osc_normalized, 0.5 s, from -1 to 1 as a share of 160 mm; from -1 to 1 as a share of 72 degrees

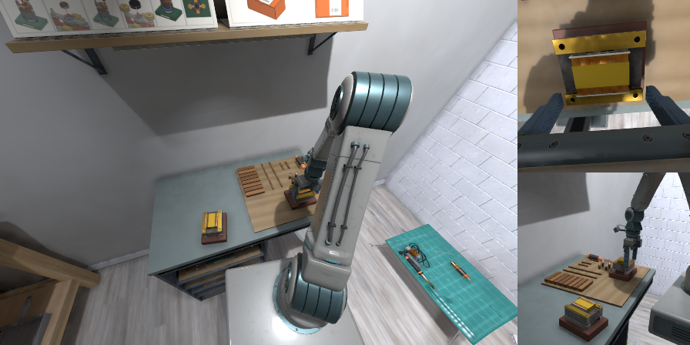R 429 -156 97, 0 0 -100, 13 -99 0, 106. Base. Camera 2 137 748, 67 -11 -73, -17 -99 0

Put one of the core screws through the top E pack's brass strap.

[0.018, 0.002, 0.067, 0.000, 0.000, 0.000, -0.92, 0.000, 0.000, 0.000]
